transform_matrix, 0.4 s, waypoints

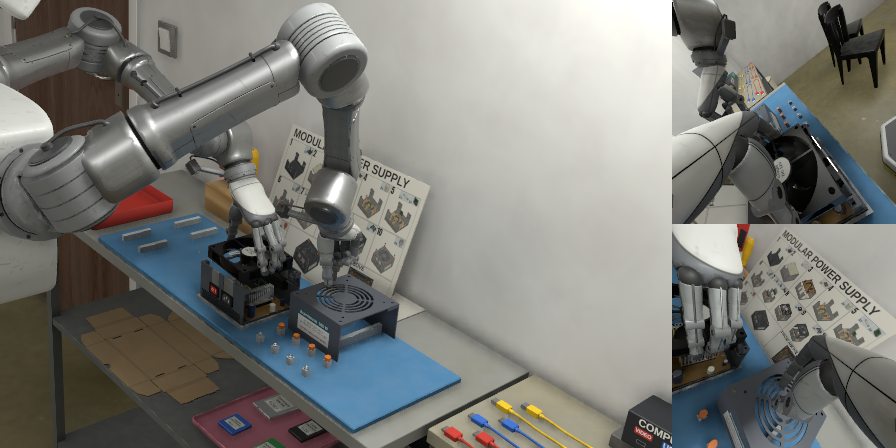R 645 -174 131, 0 0 -100, 87 49 0, 5, tips 16 35 134, 17 65 135, 7 47 80, -11 44 71. L 577 -4 124, 0 4 -100, 1 100 4, 104, tips 8 18 130, 25 -118 133, 6 -115 133, -11 -115 131. Base. Camera -435 -1270 922, 64 65 -41, 74 -67 9
right matrix: -0.490 0.872 0.003 0.645 0.872 0.490 0.000 -0.174 -0.001 0.003 -1.000 0.131; gripper: 0.005; thumb: 0.016 0.035 0.134; index: 0.017 0.065 0.135; middle: 0.007 0.047 0.080; ring: -0.011 0.044 0.071
left matrix: -1.000 0.013 0.001 0.577 0.013 0.999 0.038 -0.004 -0.001 0.038 -0.999 0.124; gripper: 0.104; thumb: 0.008 0.018 0.130; index: 0.025 -0.118 0.133; middle: 0.006 -0.115 0.133; ring: -0.011 -0.115 0.131
base: 0.000 0.000 0.000

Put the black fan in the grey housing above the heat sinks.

right matrix: -0.489 0.872 0.003 0.645 0.872 0.490 -0.001 -0.174 -0.002 0.002 -1.000 0.131; index: 0.016 0.065 0.135; middle: 0.006 0.047 0.080; ring: -0.011 0.044 0.070
left matrix: -1.000 -0.001 -0.021 0.579 -0.001 1.000 0.018 -0.005 0.021 0.018 -1.000 0.124; gripper: 0.103; thumb: 0.010 -0.002 0.134; index: 0.024 -0.111 0.135; middle: 0.006 -0.113 0.133; ring: -0.011 -0.111 0.132
